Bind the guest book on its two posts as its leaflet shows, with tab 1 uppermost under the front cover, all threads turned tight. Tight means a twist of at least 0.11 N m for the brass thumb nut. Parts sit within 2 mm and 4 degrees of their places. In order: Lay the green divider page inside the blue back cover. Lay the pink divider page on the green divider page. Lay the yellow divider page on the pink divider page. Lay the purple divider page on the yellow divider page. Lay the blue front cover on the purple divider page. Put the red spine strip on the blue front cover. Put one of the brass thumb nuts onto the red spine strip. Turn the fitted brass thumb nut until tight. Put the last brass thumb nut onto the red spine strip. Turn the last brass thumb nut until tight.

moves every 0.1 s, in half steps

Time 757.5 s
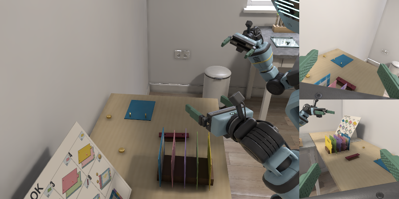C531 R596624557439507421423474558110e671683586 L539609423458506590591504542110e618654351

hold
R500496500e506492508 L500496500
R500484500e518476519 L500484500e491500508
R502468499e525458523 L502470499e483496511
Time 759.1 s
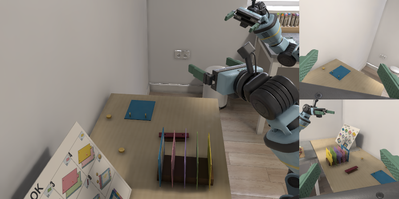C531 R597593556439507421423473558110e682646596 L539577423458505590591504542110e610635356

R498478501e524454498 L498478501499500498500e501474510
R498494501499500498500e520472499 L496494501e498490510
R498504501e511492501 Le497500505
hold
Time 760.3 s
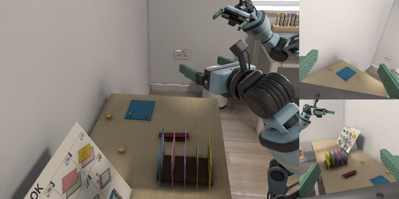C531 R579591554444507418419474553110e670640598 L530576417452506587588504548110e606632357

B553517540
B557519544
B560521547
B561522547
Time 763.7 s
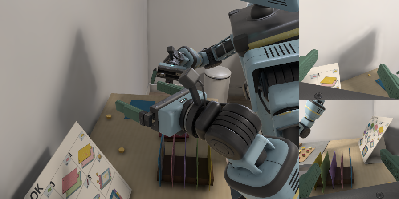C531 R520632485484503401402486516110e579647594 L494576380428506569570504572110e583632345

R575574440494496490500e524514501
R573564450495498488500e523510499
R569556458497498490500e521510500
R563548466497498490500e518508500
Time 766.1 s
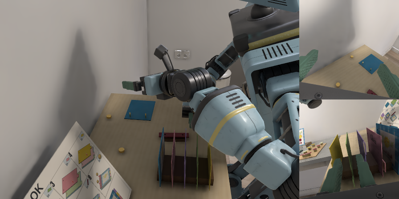C531 R543660460486500401401500514027e585658584 L493598439446535577583508555110e570602337

R497514481 L503536597488510492500e429336521
R496512483 L502538595486510493500e418342548
R497512484 L504538598486510493500e407372570
R498510488 L504536598486510493500e403410581
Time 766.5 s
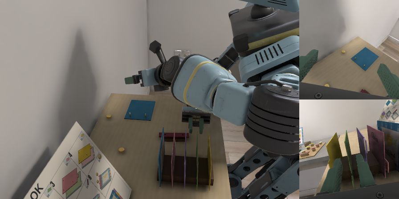C531 R542662457486500401401500514027e585660580 L494605457453544576587509548110e552570346

R496506493 L504536598486510493500e403442587
L503536597488510492500e408462590
L503534594488510492500
L505526574489508493500
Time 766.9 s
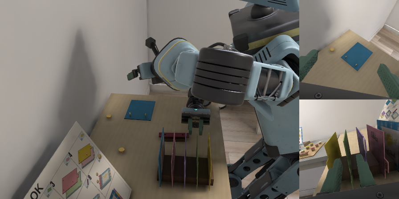C531 R542663456486500401401500514027e585661579 L495614481464556575592507539110e532559366

L504518551492506496500
R502500499 L502508524
R502500499
hold
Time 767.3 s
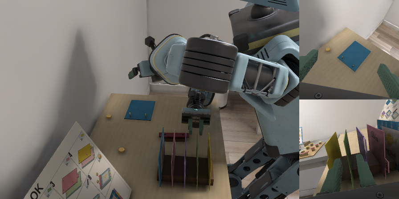C531 R542663455486500401401500514027e585661579 L495616486466558574592507538110e527558373

hold
R499500493
R500500482
R500500466
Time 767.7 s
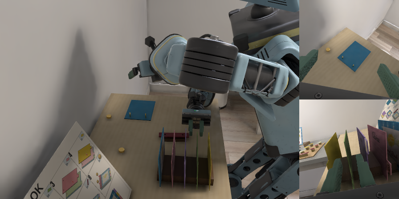C531 R542663453486500401401500514027e583661578 L495616486466558574592507538110e527558373

R500500453
R498498447498498501500
R499500449
R499500462
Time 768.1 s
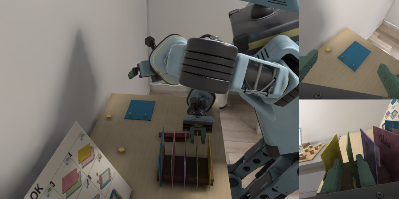C531 R542663443487500401401500513027e577662570 L495616485466558574592507538110e527558373

R499500477
R499500490
hold
hold
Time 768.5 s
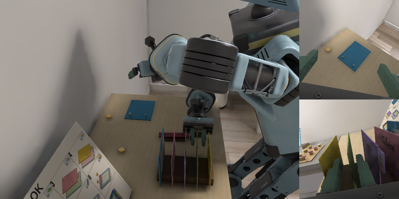C531 R542662440487500401401500513027e575661567 L495616486466558574592507538110e527558373

R500502500500500500474
hold
R500500500
hold
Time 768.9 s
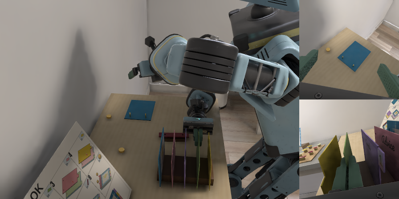C531 R542663440487500401401500513002e575661567 L495616485466558574592507538110e527558373

hold
hold
R500492500
R501480502e460470515
R501466507e427438528
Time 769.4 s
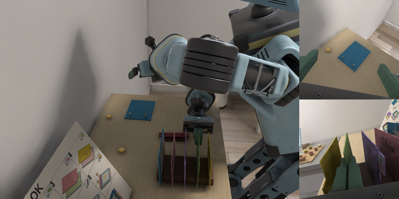C531 R542661440487500401401500513002e571658569 L495616485466558574592507538110e527558373

R501458517499500496500
R505462546498500488500
R508472574499500483500
R512478595496500480500
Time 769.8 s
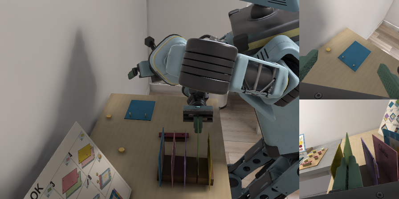C531 R542653450486500401401508514002e563646580 L495616485466558574592507538110e527558373

R511480606495498475500
R510486609497498474500
R505486608497500474500
R494492602495502473500
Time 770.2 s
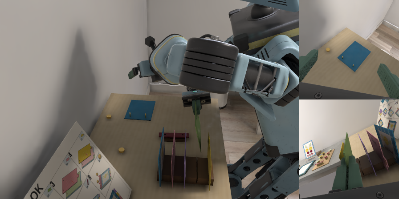C531 R544650470487501401404524513002e586649596 L495616486466558574592507538110e527558373

R482498596496502470500
R467504588499504467500
R452510580499506464500
R440514574500506463500
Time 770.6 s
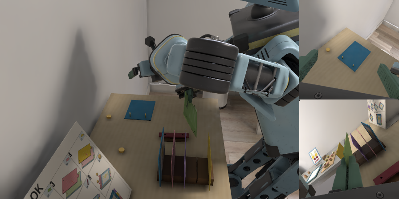C531 R537651492484503401414549515002e595643605 L495616485466558574592507538110e527558373

R437518571500506463500
R434518571502506462500
R434518571502506462500
R434518571502506462500
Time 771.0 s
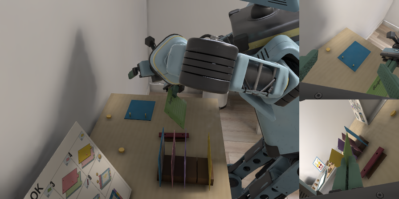C531 R523655508482510402432571519002e592637608 L495616485466558574592507538110e527558373

R436518570502508462500
R436518570503508463500e470472507
R437520571502506462500
R437518571502506462500
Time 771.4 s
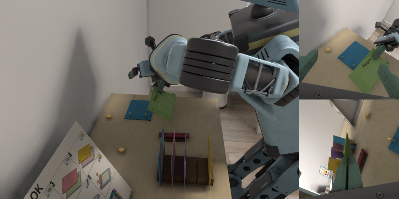C531 R508659523481517403456587524002e586632609 L495616485465558574592507538110e527558373

R437518568502506462500
R436518570502506462500
R437520568502506462500
R440518569503508463500
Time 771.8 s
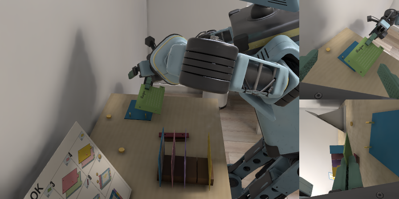C531 R496663536483523404480594526002e576629606 L495616485465558574592507538110e527558373

R443518563503506466500
R457512549502504475500
R473508530503504485500
R486504514502502493500
